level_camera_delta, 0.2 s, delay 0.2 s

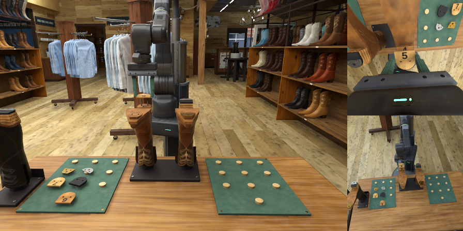R -120 175 915, 0 100 0, -100 0 2, 54. Base. Camera 1209, 0 28 96, 100 1 0

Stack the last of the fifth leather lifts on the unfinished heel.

R499507500500500500490 B500500500
